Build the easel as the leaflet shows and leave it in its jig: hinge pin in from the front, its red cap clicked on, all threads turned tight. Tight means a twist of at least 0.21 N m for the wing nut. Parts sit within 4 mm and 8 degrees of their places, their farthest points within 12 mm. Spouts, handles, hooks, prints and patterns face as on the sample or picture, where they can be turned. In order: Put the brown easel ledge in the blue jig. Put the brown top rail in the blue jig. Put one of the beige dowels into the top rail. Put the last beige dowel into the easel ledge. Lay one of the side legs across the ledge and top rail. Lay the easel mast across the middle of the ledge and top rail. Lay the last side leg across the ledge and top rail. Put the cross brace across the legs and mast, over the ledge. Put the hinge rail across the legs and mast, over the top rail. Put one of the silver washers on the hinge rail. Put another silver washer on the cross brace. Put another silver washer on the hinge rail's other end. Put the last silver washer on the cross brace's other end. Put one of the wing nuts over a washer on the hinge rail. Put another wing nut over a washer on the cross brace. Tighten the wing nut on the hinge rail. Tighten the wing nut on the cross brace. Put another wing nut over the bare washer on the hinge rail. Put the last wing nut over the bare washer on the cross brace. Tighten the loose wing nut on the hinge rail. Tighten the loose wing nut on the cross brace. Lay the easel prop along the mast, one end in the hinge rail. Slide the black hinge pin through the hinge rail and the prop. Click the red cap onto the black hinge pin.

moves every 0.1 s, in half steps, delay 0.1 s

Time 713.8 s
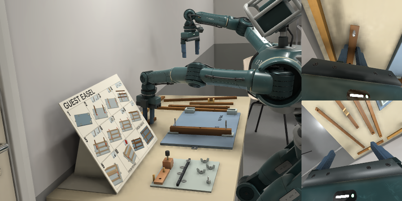C514 R553568740500600500434500425110e625533733 L490633654496600503582505443024e543568598

L508502497495508496500
hold
L499500497500500500500
hold
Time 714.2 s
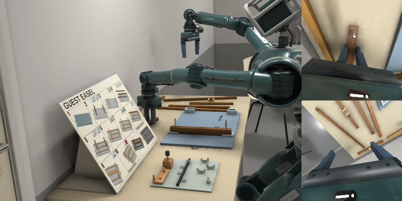C514 R553568740500600500434500425110e625533733 L492633653499600500579501439024e544569599

L500500500500500500476
hold
hold
hold
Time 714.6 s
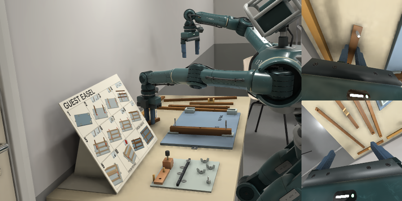C514 R553568740500600500434500425110e625533733 L492633653499600500579501439020e544569599

hold
hold
L498486499
L500470500500498500500
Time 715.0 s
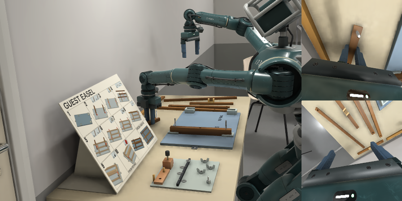C514 R553568740500600500434500425110e625533733 L492631653499600500580501439020e544569599

L509454504500490500500
L520450508500482500500
L531462513500472500500
L541480515498464499500
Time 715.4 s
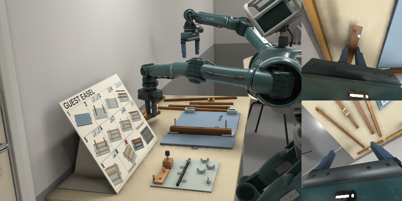C514 R553568740500600500434500425110e625533733 L496623655499600501587501450020e543561596

L543490516498462499500
L543492517500462500500
L543494517500460500500
L543492516500460500500
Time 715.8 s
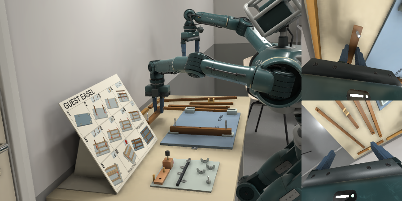C514 R553568740500600500434500425110e625533733 L506621659499600500598501481020e543556595

L545492516500462500500
L544492518500460500500
L543492517498460499500
L543492517498462499500
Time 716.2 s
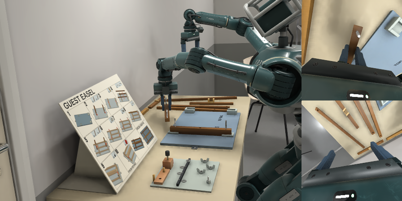C514 R553568740500600500434500425110e625533733 L515619663499600499600501510020e544551595

L543492517500462500500
L544492518500460500500
L543492516500460500500
L543492516500462500500
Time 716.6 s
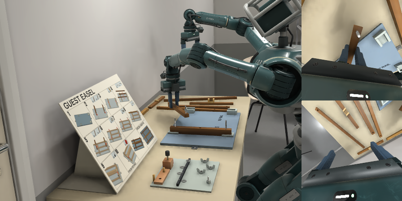C514 R553568740500600500434500425110e625533733 L525617666499600500593501538020e547547597

L543492517500462500500
L544494518498460499500
L545494516498460499500
L543492516500462500500
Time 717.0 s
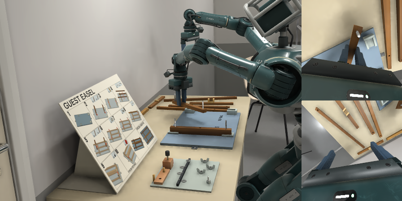C514 R553568740500600500434500425110e625533733 L533616670500600499580501560020e550544600

L541492517500462500500
L543492517500460500500e513494512
L544492518500460500500
L543492517500462500500
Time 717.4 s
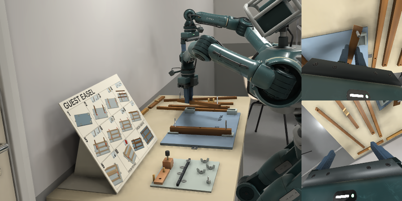C514 R553568740500600500434500425110e625534733 L543614674500600500556500583020e553541602

L543492517500462500500e512496513
L543496516500462500500e508502512
L536518513500468500500
L528536511500476500500e503518514
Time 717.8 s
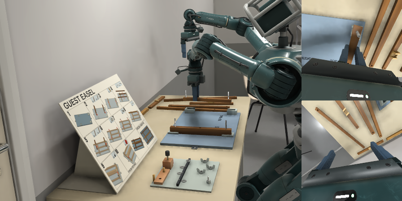C514 R553568740500600500434500425110e625534733 L552616677500600500534500594020e556541605

L515538506501486498500e493526508
L506528502e490522503
L500516500e494514500
L500508500
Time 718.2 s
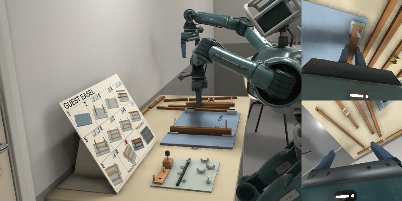C514 R553568740500600500434500425110e625533733 L553622678500600500530500595020e554546606

L500504500
L500502500
L500502500
hold
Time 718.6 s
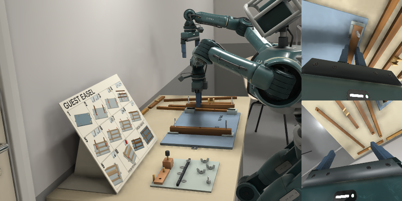C514 R553568740500600500434500425110e625534733 L553622678500600500530500595020e554546607

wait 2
L502506501
L504514502500498500500
L504514502
L502512501e494514500
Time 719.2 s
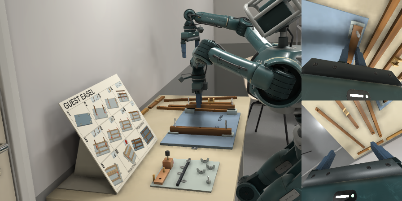C514 R553568740500600500434500425110e625533733 L553624678500600500529500596020e554547607

L500510500e491516496
L498508499e491516496
hold
hold
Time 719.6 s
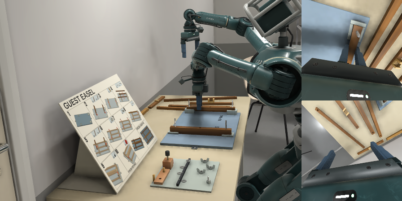C514 R553568740500600500434500425110e625533733 L553626678500600500529500596020e553550607

hold
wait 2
L500502500
L500506500
hold
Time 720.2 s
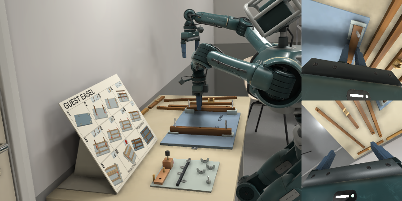C514 R553568740500600500434500425110e625533733 L553627678500600500529500596020e553550607

hold
L500502500500500500500
hold
L500502500500500500510
hold
L500500500
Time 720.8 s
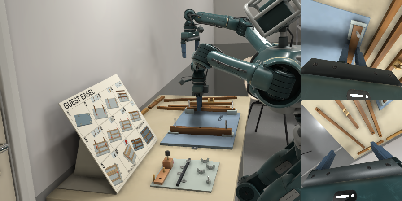C514 R553568740500600500434500425110e625533733 L553627678500600500529500596029e553550607

hold
hold
hold
L500488500
L499474497
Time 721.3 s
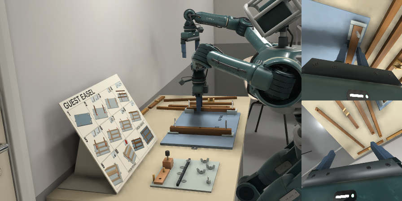C514 R553568740500600500434500425110e625533733 L553625678500600500529500596030e553550607

L496452488
L492440473500500500494
L482456443
L472480415
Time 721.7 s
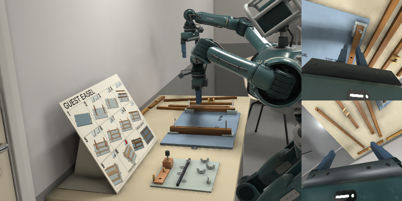C514 R553568740500600500434500425110e625533733 L551616669499600501529500596024e550543599

L465492399
L468494398
L468496398
L467496400
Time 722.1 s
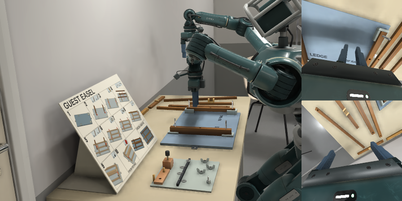C514 R553568740500600500434500425110e625533733 L545614650500600501529499596024e543537579

L467496400
L467494400
L468494398
L468496398e504494405
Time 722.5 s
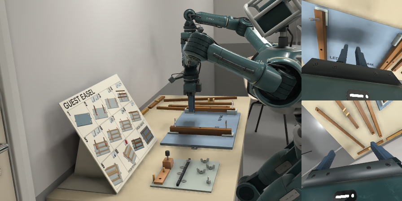C514 R553568740500600500434500425110e625533733 L537613626500600501529499596024e541536557

L466496398
L467494400
L467494400
L467496400
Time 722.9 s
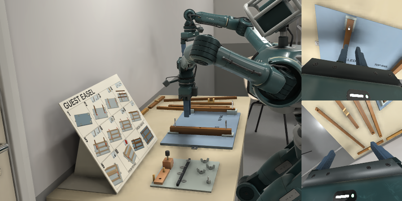C514 R553568740500600500434500425110e625533733 L531612607500600501529499596024e544537536

L467496400
L469494401e536516417
L467494400e539522421
L467494400e537544420
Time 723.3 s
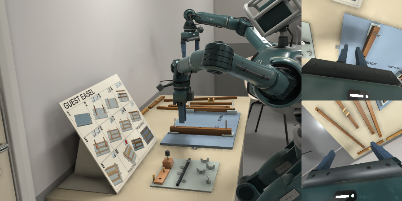C514 R553568740500600500434500425110e625533733 L524611582500600501529499596024e551541517

L468496398
L468494398
L467494400
L467494400497502501500e539544451
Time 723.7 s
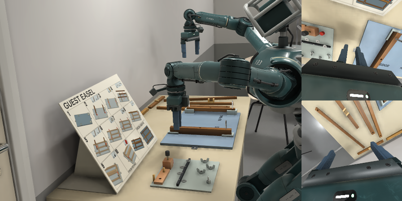C514 R553568740500600500434500425110e625533733 L517610560500600501529499596024e561551502

L467494400
L465494399
L465494399
L467496400
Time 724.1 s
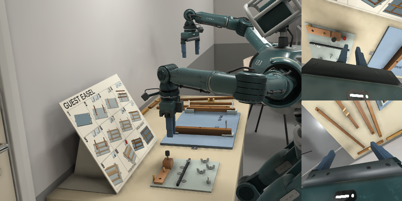C514 R553568740500600500434500425110e625534733 L511609541500600500530500595024e568559494

L468496398
L470500404
L476524426
L484548455
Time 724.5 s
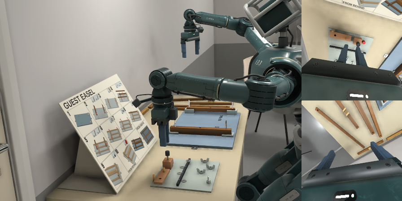C514 R553568740500600500434500425110e625534733 L505611522500600500530500595024e573563491

L491550479
L498536495
L500518500
hold
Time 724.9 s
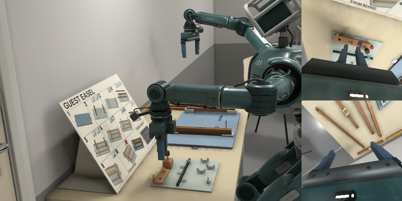C514 R553568740500600500434500425110e625534733 L504619519500600500530500595024e573565490

hold
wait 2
L500512500
L503524499
L503534497502500501500
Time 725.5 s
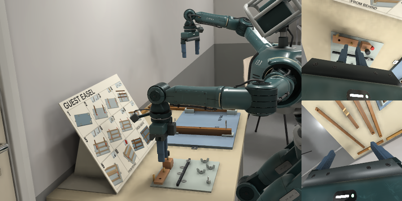C514 R553568740500600500434500425110e625534733 L504621519500600500530500595024e573565490

L503538499
L502536501
L500528500
L500514500
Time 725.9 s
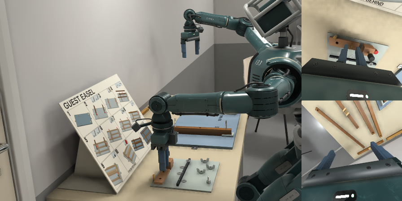C514 R553568740500600500434500425110e625534733 L505628519499600500530500595024e574567490

hold
L500500500
L500500500500498500476
hold
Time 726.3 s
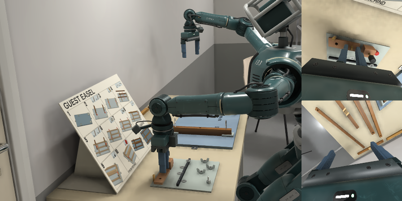C514 R553568740500600500434500425110e625534733 L505629519499600500529500596023e574567490

L500500500500500500500
hold
hold
hold
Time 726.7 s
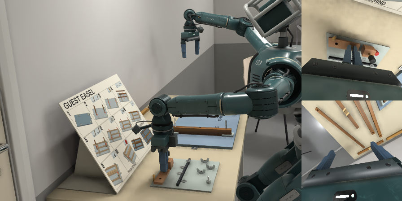C514 R553568740500600500434500425110e625534733 L505629519499600500529500596006e574567490

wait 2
L500488500
L500472500
L500446500
L501428503
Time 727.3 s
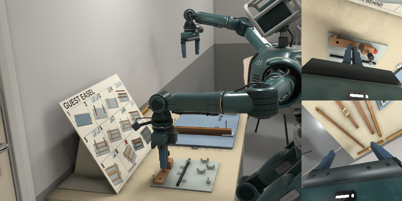C514 R553568740500600500434500425110e625534733 L505621519499600501529500596006e574566490

L504418510
L511422526
L523442555
L532466580
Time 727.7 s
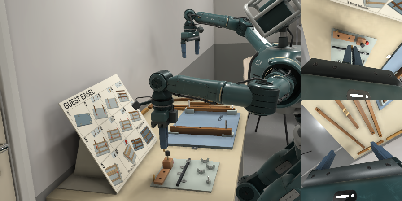C514 R553568740500600500434500425110e625534733 L507607525499600501529500596006e573564490

L539486596e485480511
L542498599e478476517
L542500599e475474520
L542502599
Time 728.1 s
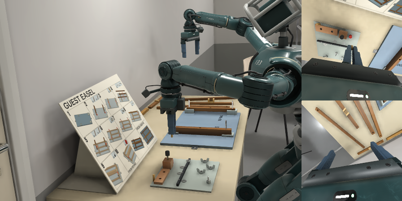C514 R553568740500600500434500425110e625533733 L517605548499600500529500596006e569559493

L542502599
L542502599
L541500601
L542500599e457460554
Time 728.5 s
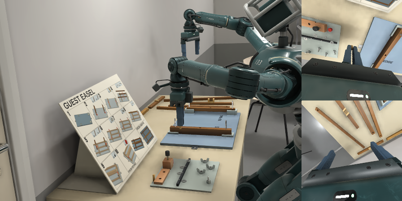C514 R553568740500600500434500425110e625533733 L524606567499600500529500596006e560553501

L542502599
L540500598500500500500
L540500598
L542500599
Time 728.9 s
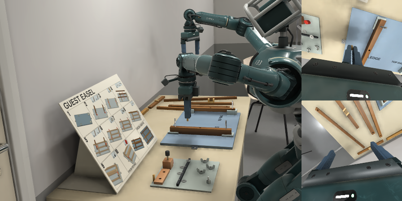C514 R553568740500600500434500425110e625533733 L534606591499600500529501596006e550545516

L541500601e463466591
L541500601e468468595
L540500598e473474597
L542502599e478480601
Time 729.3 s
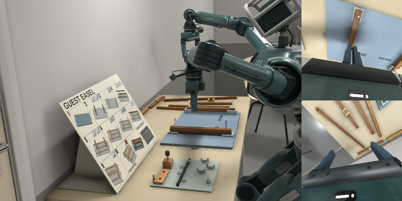C514 R553568740500600500434500425110e625533733 L541606610499600500529501596006e543539537

L542502599e486484602
L540500598e493488603
L540498598e499492603
L542500599e505496604
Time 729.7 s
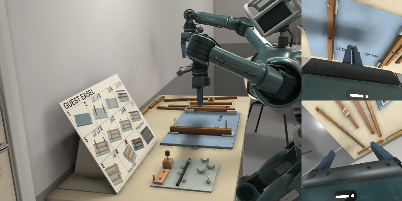C514 R553568740500600500434500425110e625533733 L551605634499600500529500596006e541536560

L540502598e512500602
L540500598e519502601
L541500601e526506599
L542500599e532510597
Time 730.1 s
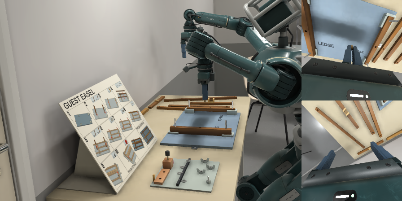C514 R553568740500600500434500425110e625533733 L560606656499600500529501596006e545536582

L540502598501500498500e537514595
L539508594e539520589
L528536570
L515560538
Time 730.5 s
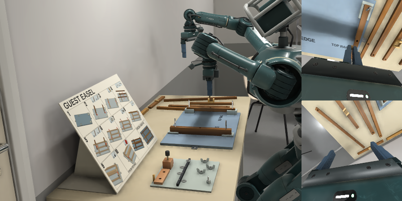C514 R553568740500600500434500425110e625533733 L567609672500600499530501596006e552541601

L505554515
L500532504
L500516500
L498508499
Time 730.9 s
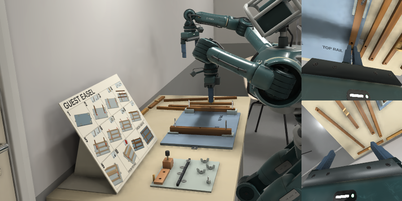C514 R553568740500600500434500425110e625533733 L567617674500600500529500596006e552545603

L498504499
L500504500
hold
hold
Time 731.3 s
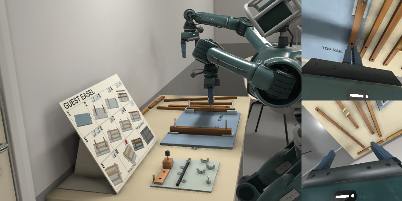C514 R553568740500600500434500425110e625533733 L567618674500600500529500596006e552545604

hold
L496506500
L493512501502500501500
L496512500
L501510498
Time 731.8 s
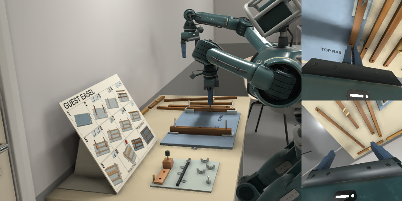C514 R553568740500600500434500425110e625533733 L566620674500600501529499596006e552546603

L503510499
L500508500
hold
hold
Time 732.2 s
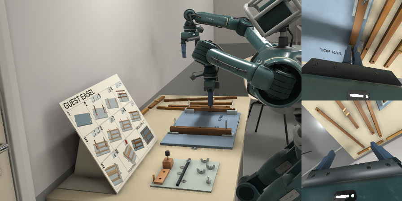C514 R553568740500600500434500425110e625533733 L567621674500600501529499596006e552547603

L500504500
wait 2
L500510500
L500518500
L500524500
L500526500
L498530499
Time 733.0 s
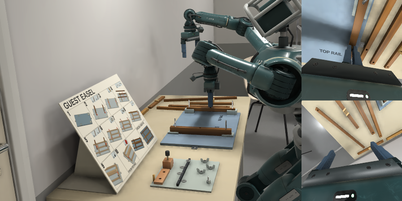C514 R553568740500600500434500425110e625533733 L567623674499600501529499596006e552548604

L499530497
hold
hold
hold
hold
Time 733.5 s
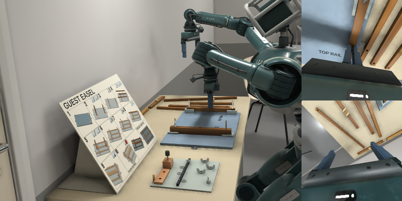C514 R553568740500600500434500425110e625533733 L566624674499600501529499596006e551548604

hold
L499520497
L499514497
L499508497
L501504498
L501502498
L501502498499500502510
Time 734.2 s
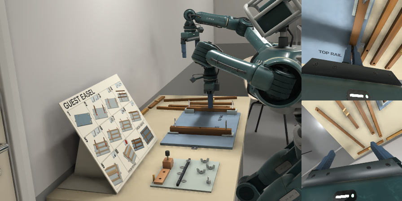C514 R553568740500600500434500425110e625534733 L567624674499600501529499596006e551548604

hold
hold
L498502499
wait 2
L500490500
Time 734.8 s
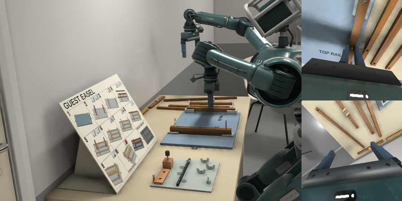C514 R553568740500600500434500425110e625533733 L567623674499600501530500596016e552548604

L498474499
L494452489
L487442473500500500508
L476458443
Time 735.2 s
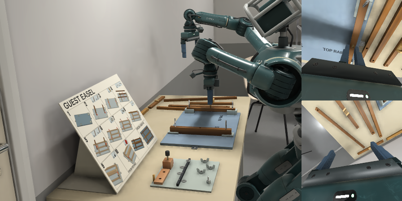C514 R553568740500600500434500425110e625533733 L565613670499600501530499596023e551543600

L463484416
L456496402
L457498400
L458498401
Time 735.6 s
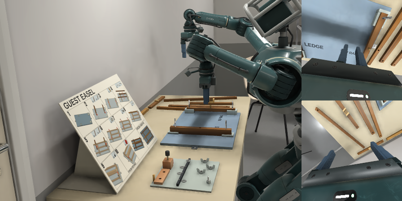C514 R553568740500600500434500425110e625533733 L556612649499600501529499596024e543539581

L458498401
L458498401498500499500
L458500403
L458500403
